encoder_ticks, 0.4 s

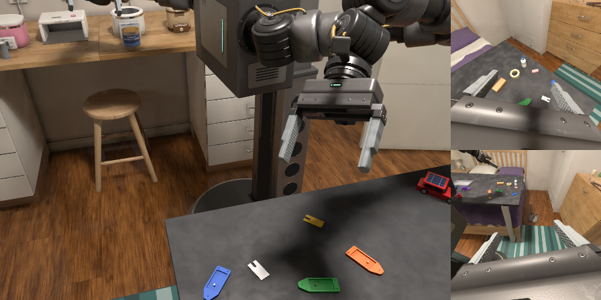R joints 87 38 -42 124 -65 17 -89, 440 -80 302, 8 90 -44, 97 2 23, 110. L joints 73 137 -48 136 -64 -12 -60, 225 657 263, 60 58 -55, 51 -81 -29, 110. Torso joints 594. Camera 519 1011 596, -31 -75 -59, -92 38 0
3041,2479,1573,3454,1303,2241,1037,110,2877,3610,1498,3594,1318,1914,1369,110,594

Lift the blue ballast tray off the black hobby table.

3041,2478,1573,3453,1302,2241,1037,110,2652,3568,1538,3572,1411,1896,1510,110,594
